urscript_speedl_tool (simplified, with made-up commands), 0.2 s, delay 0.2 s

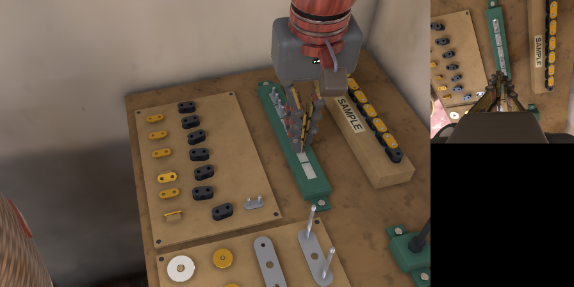R 97 452 396, 0 100 0, 99 0 10, 4. Base. Camera 1281, -4 76 65, 100 6 0

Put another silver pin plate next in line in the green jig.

speedl(in_tool([-0.001, 0.003, 0.046, 0.00, 0.00, 0.00]), a=5)
rq_move(255)
set_base([0.000, 0.000, 0.00])
